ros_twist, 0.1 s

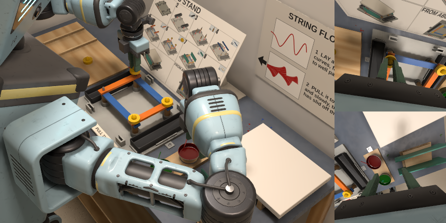R 394 -317 147, 0 0 -100, -33 -94 0, 62. L 531 79 111, 0 0 -100, -13 -99 0, 15. Base. Camera -193 -803 995, 51 51 -69, 71 -71 -1

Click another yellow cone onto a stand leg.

right_twist: {linear: {x: 0.000, y: 0.000, z: 0.000}, angular: {x: 0.00, y: 0.00, z: 0.00}}
right_gripper: {position: 0.062}
left_twist: {linear: {x: 0.002, y: -0.002, z: -0.020}, angular: {x: 0.00, y: 0.00, z: 0.00}}
left_gripper: {position: 0.008}
cmd_vel: {linear: {x: 0.000, y: 0.000}, angular: {z: 0.00}}
